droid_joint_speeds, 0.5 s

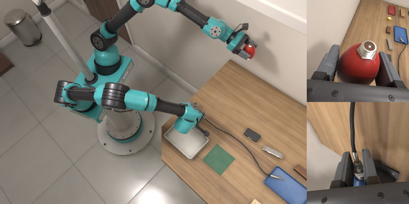R joints -10 56 79 38 34 -3, 730 -9 62, 21 67 -71, -25 -66 -71, 18. L joints -3 39 73 21 1 137, 871 279 328, 92 -18 -35, -20 -98 -1, 60. Camera 952 -580 1396, -33 36 -87, 89 42 -16

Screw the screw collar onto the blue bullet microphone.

[-0.26, 0.08, -0.04, -1.57, 0.33, 1.57, 1.00, 0.00, 0.00, 0.00, 0.00, 0.00, 0.00, 0.46]
